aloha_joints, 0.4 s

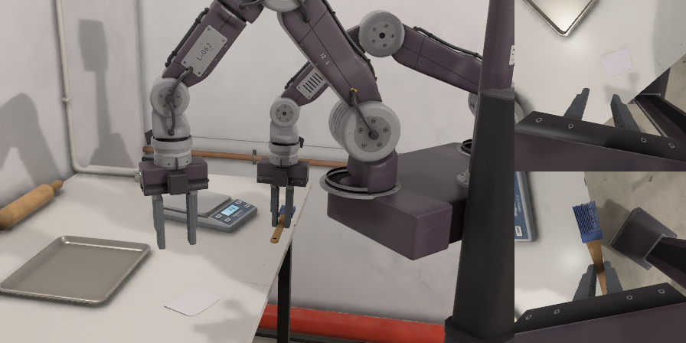R joints -51 55 84 1 41 96, 339 166 83, 0 2 -100, -70 -71 -1, 18. L joints 65 26 116 0 38 -79, 201 493 175, 0 0 -100, -23 -97 0, 44. Torso joints 765. Camera -700 900 632, 80 -51 -32, -54 -84 1
[1.138, 0.451, 2.030, -0.001, 0.663, -1.372, 0.40, -0.896, 0.952, 1.464, 0.012, 0.707, 1.668, 0.16, 0.765]

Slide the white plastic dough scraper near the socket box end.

[0.944, 0.627, 2.110, -0.192, 0.421, -1.290, 0.08, -0.743, 0.771, 1.882, 0.010, 0.484, 1.515, 0.00, 0.765]
